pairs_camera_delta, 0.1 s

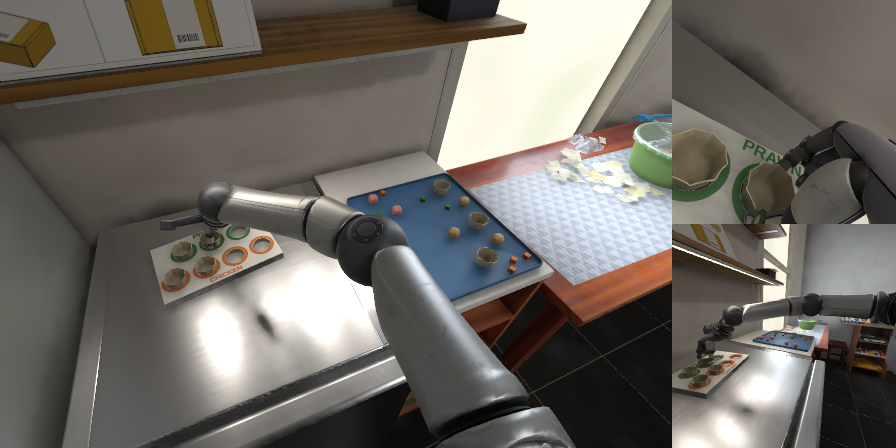R -283 27 719, -24 74 63, -29 -68 68, 25, tips 12 12 105, 12 62 106, 5 36 58, -8 34 51. Base. Camera 561, 0 -71 -71

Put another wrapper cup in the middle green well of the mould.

position x=+0 y=+0 z=+0 grip=-15 thumb thumb_x=+0 thumb_y=+3 thumb_z=+0 index index_x=+1 index_y=-3 index_z=+0 middle middle_x=+0 middle_y=+0 middle_z=+1 ring ring_x=+0 ring_y=+0 ring_z=+0 | base forward=+0 left=+0 turn_left=+0.0
